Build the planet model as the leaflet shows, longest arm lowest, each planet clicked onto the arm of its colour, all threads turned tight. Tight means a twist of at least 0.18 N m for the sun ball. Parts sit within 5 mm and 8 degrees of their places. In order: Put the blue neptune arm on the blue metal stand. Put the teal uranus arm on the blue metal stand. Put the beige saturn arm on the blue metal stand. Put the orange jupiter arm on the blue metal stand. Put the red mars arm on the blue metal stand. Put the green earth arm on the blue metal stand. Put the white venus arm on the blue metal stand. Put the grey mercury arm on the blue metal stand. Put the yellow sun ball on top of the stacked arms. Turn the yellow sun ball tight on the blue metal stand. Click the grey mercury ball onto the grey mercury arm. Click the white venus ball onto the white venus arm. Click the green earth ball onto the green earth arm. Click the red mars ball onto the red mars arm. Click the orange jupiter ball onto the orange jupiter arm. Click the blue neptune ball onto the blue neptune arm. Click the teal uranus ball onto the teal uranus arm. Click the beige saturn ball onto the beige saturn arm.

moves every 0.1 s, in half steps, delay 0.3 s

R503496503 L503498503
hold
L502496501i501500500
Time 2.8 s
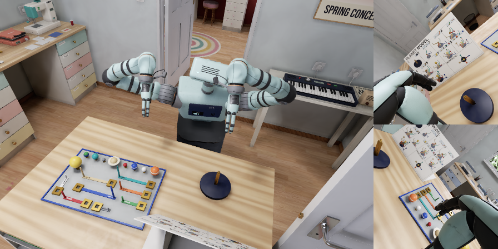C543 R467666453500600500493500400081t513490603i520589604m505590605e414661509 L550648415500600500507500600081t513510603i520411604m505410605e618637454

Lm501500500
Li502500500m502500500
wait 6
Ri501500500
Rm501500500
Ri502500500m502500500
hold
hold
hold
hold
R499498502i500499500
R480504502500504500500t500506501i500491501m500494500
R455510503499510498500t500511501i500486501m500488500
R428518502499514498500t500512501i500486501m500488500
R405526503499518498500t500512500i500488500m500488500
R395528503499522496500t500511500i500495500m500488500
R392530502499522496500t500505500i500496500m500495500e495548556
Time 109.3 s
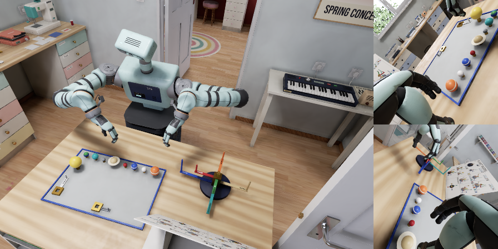C543 R428684422501600501580500440043t512511604i520567605m505567605e362675477 L495687424500600500554500584043t513489604i521433605m506433605e575659472

B499444472
B499446473
B499453476
B500463481
B500477488
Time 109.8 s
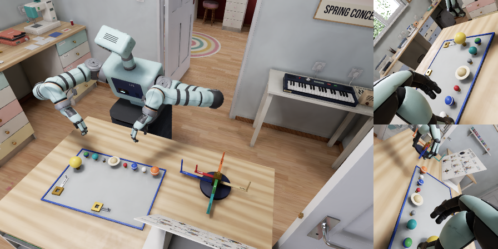C543 R390684434502600501574499433043t512511604i520567605m505567605e332675493 L456687430500600500562500578043t513489604i521433605m506433605e545659469

B500489494
B499489494
B497477490
B495464484
B493453478
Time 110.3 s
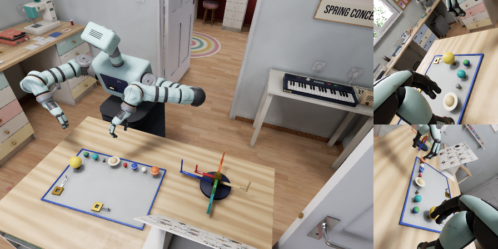C543 R371684442501600501570500429043t512511604i520567605m505567605e313675506 L437687434500600500566500575043t513489604i521433605m506433605e524659470

B492446474
B493443474
B493446475
B493452478
B495462482
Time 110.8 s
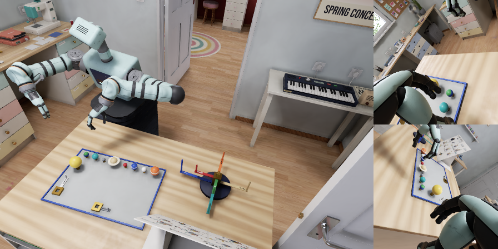C543 R337684463502600501564499423043t512511604i520567605m505567605e284675531 L402687449500600500572500569043t513489604i521433605m506433605e491659477

B497475488
B499489495
B506494496
B517489491
B527480486
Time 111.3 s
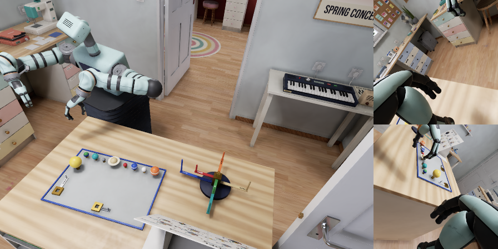C543 R316684477502600500560499420043t512511604i520567605m505567605e269675548 L380687460500600499576500565043t513489604i521433605m506433605e472659482

B536472481
B543466477
B546464475
B545465475
B542468477
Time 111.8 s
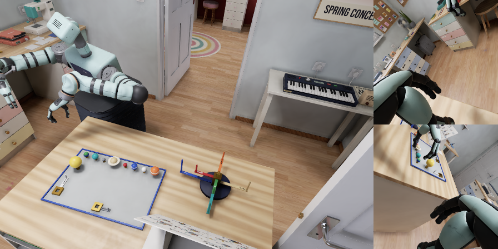C543 R295684474501600501555500417043t512511604i520567605m505567605e253676549 L358688454500600500579500561043t513489604i521433605m506433605e453660473

B535473481
B526480486
B515489492
hold
hold
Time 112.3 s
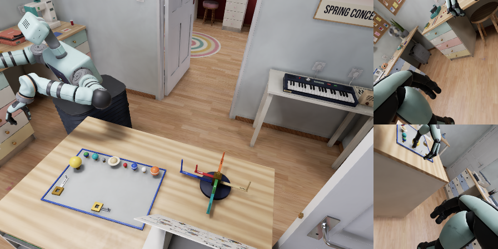C543 R258685473502600501548500412043t512511604i520567605m505567605e222675551 L319688448500600500584500554043t513489604i521433605m506433605e416659460

hold
hold
hold
hold
hold
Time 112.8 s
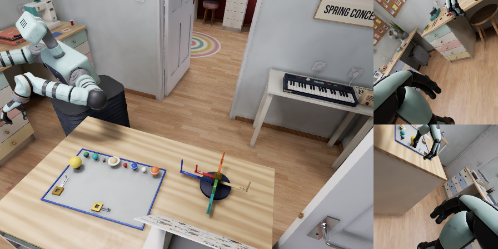C543 R256684474501600500548500412043t512511604i520567605m505567605e217675552 L317687448499600500585501553043t513489604i521433605m506433605e410659458

hold
hold
hold
L505500494500490500500
L516504482500480500500
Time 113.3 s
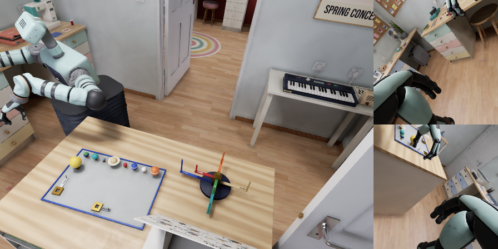C543 R256684474501600500548500412043t512511604i520567605m505567605e217675552 L317687447500600500585500553043t513489604i521433605m506433605e409659458

L530510470500466500500
L540514458500452500500
L547518448498442499500
L552520439498434499500
L554522436498432499500
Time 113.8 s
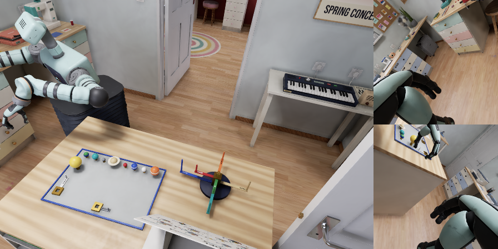C543 R255684474501600501548500412043t512511604i520567605m505567605e217675552 L321690442500600500572500569043t513489604i521433605m506433605e412657460

L554522436498430499500
L556522437498430499500
L556522437498430499500
L556522437498430499500
L554522436498432499500
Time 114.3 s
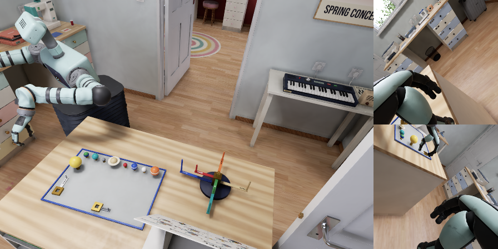C543 R255684474501600501548500412043t512511604i520567605m505567605e217675552 L335696424499600501517499598043t513489604i521433605m506433605e414656462

L554522436498432499500
L554522436500430497500
L553522437500430497500
L553522437497430498500
L555522439497432498500
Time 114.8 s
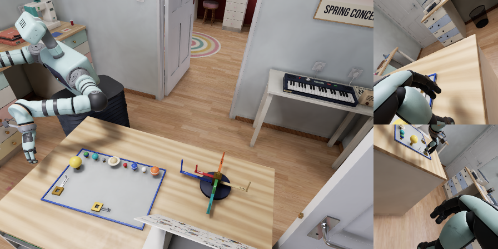C543 R255684474501600500548500412043t512511604i520567605m505567605e217675552 L351703406499600501454499589043t513489604i521433605m506433605e410661458

L552522439498434499500
L546518447498442499500
L537514458498452499500
L525508471498466499500e458508486
L514502485498480499500e467500487
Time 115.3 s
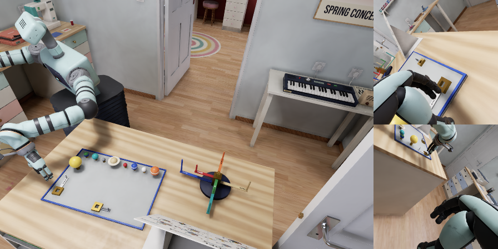C543 R255684474501600500548500412043t512511604i520567605m505567605e217675552 L366710388499600501410499543043t513489604i521433605m506433605e400668451

L505498496498490499500
hold
hold
hold
hold
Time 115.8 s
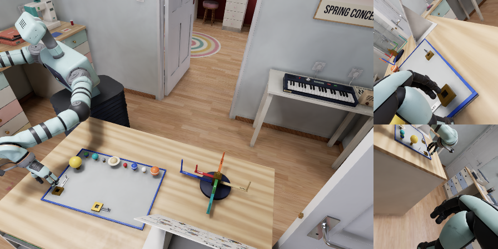C543 R255684474501600500548500412043t512511604i520567605m505567605e217675552 L371713382500600501402499520043t513489604i521433605m506433605e392669448

hold
hold
L499494504
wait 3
L517496498
L535496494
L539496492500498500500
L533496493
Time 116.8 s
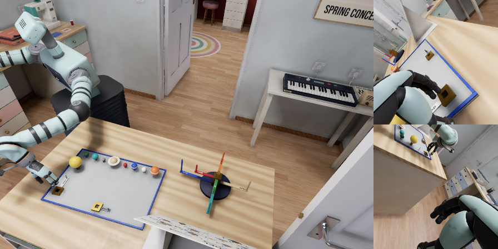C543 R255684474501600501548500412043t512511604i520567605m505567605e217675552 L371712382500600500402500521043t513489604i521433605m506433605e392669448

L520498497
hold
hold
hold
L499508504497498500500
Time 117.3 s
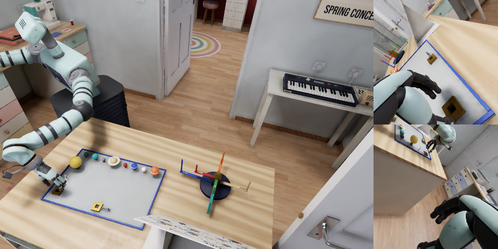C543 R256684474501600501548500412043t512511604i520567605m505567605e217675552 L379713379500600501402500520043t513489604i521433605m506433605e395669448

L500520503
L502522504
L502520504
L500516503
L499514504
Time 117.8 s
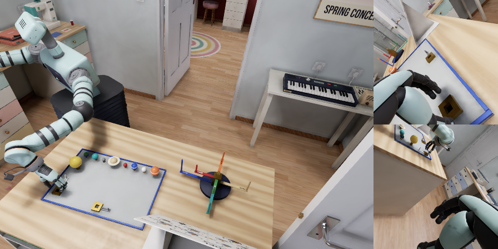C543 R255684474501600501548500412043t512511604i520567605m505567605e217675552 L379716379500600500402500519043t513489604i521433605m506433605e395670449

L499506504
hold
hold
Lt500496500i499503500m499502500
Lt500494500i499505500m499505500
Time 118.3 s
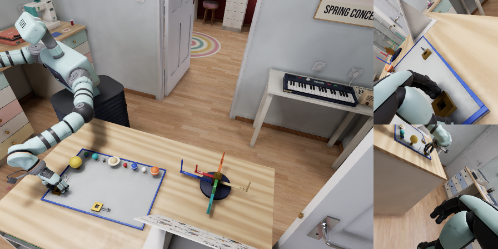C543 R255684474501600501548500412043t512511604i520567605m505567605e217675552 L379721379500600500402500519043t513489604i521433605m506433605e396672448

hold
Lt500495500i500505500m500505500
Lt500496500i500505500m500504500
Lt500501500i500505500m500504500
Lt500497500i500501500m500501500
Lt501489498i500504499m500503499
Lt501480495i499506498m500506498
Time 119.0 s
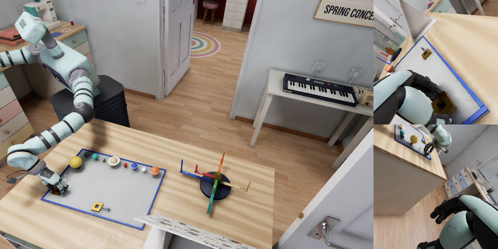C543 R255684474501600501548500412043t512511604i520567605m505567605e217675552 L379721379500600500402500519032t513483605i520439606m505439605e396672448

Lt501480495i499508498m500508498
Lt501480495i499510498m500510497
Lt502481495i499511498
hold
hold
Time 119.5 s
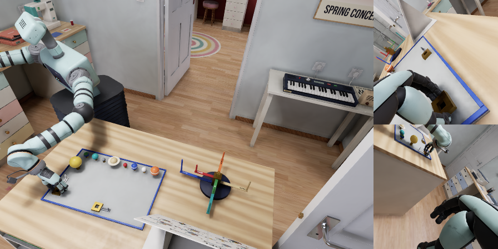C543 R255684473501600501548500412043t512511604i520567605m505567605e217675552 L379721379500600500402500519029t513481604i520439605m505439605e396672448

R481500515500508500500 L500470503
R455504529500518500500 L501442506498502499500
R432508543500526500500 L502422517498510499500
R413512554500534500500 L504412528500520500500
R404514560500538500500 L510418546500538500500
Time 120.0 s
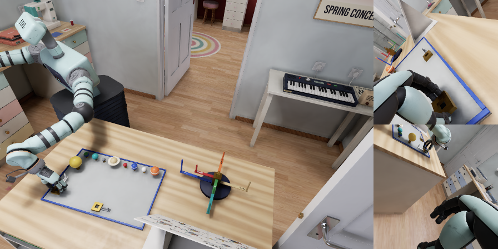C543 R252685475501600501544500410043t512511604i520567605m505567605e216675554 L379717379500600500402500519029t513481604i520440605m506440605e395671448

R401514560500538500500 L517430561500554500500
R401514560502538501500 L520442569503564500500
R399514559502540501500e484508573 L520450573503568500500
R399514559502540501500e489508570 L518456575502568501500
R398516560500540503500e493504568 L518460575502568501500
